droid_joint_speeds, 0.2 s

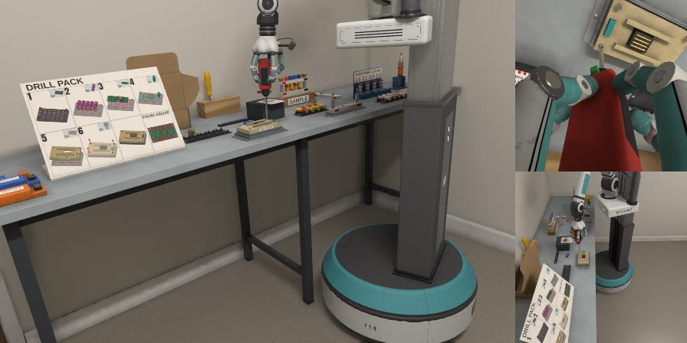R joints -34 24 127 1 25 -5, 419 242 1006, 6 5 -100, 78 62 8, 47, tips 0 -18 146, 25 -5 145, 14 33 145, -30 25 145, -26 -14 146. Torso joints 815. Base. Camera -376 1472 1183, 54 -77 -34, -83 -55 -8

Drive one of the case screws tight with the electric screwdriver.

[0.01, 0.01, -0.03, 0.00, 0.05, -0.44, 0.80, 0.000, 0.000, 0.000, 0.000, -0.005, 0.000, 0.009, -0.006, 0.005, 0.008, 0.003, 0.000, 0.000, 0.010, 0.000, 0.000, 0.000, 0.000, 0.00]
